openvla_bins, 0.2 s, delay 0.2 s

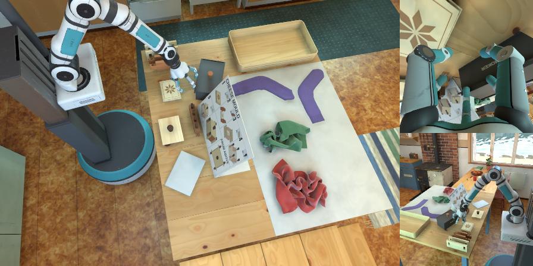R -73 -287 1384, 34 41 85, 93 1 -38, 92, tips 0 -54 147, 51 -16 146, 32 44 146, -31 43 146, -52 -17 147. Base. Camera 1252, 2 -38 -92

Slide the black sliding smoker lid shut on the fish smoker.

128 128 128 128 127 127 158 128 128 128 128 128 128 128 128 128 128 128 128 128 128 128 128 128 128
